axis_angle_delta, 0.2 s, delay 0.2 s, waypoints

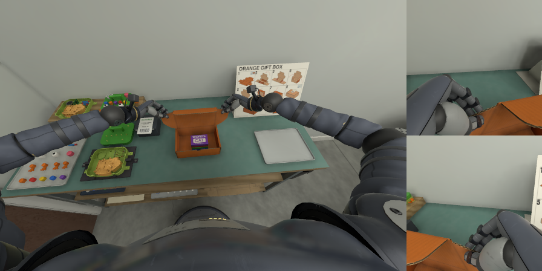R 582 -154 192, -1 72 -70, 100 0 -1, 0, tips 15 38 125, 21 53 126, 4 53 126, -13 52 122, -28 52 110. L 578 122 193, 1 -72 -70, -100 -1 0, 1, tips 15 -39 125, 21 -55 126, 4 -55 125, -13 -55 122, -28 -54 109. Base. Head -6 56. Camera 121 -8 670, 56 -6 -83, -10 -99 0

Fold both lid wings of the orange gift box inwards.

right position: -0.6 0.1 -0.1; rotation: -0.01 0.00 -1.00 13.4; gripper: 0.0; thumb: 0.1 1.6 -0.6; index: -0.1 -0.6 -0.4; middle: 0.1 -0.4 -0.2; ring: 0.0 -0.2 -0.1; little: 0.0 0.0 0.0
left position: -0.6 -0.1 -0.1; rotation: 0.00 0.01 1.00 13.2; gripper: 0.0; thumb: 0.1 -1.4 -0.5; index: -0.1 0.5 -0.2; middle: 0.0 0.2 0.0; ring: 0.0 0.0 0.0; little: 0.0 0.1 0.0
base: 0.0 0.0 0.0
